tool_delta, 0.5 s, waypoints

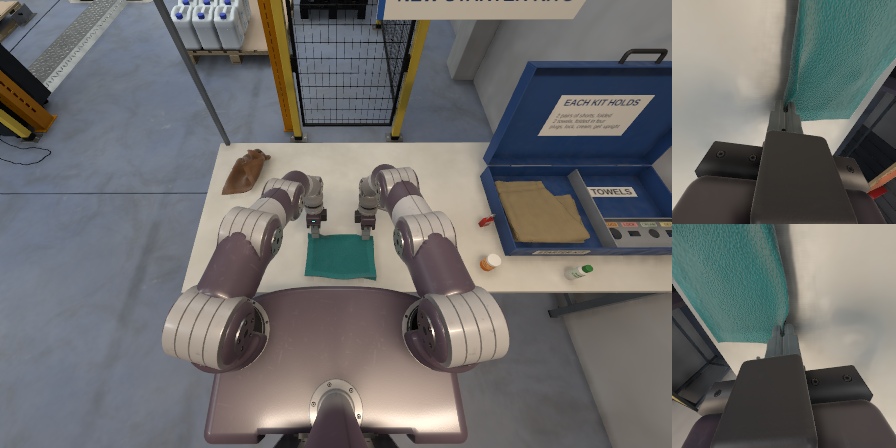R 114 938 442, 0 93 -36, 0 36 93, 4. L -79 936 450, 0 94 -34, -1 -34 -94, 4. Base. Head 0 62. Camera 1763, 0 88 47, 100 0 0

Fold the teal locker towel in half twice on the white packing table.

R500502498497500500516 L501498499503499500516 B500500500
